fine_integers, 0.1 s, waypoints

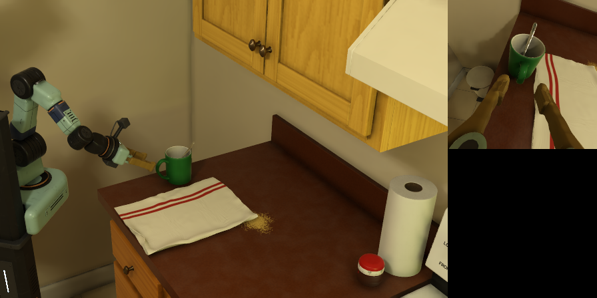R 143 -329 1011, 59 -58 -56, -70 -71 0, 44. Camera -1363 -935 1962, 85 21 -49, 25 -97 2
14348,-32907,101075,23135,-9534,12211,4405

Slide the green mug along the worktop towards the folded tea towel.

14843,-34846,105075,24065,-9978,11689,8405
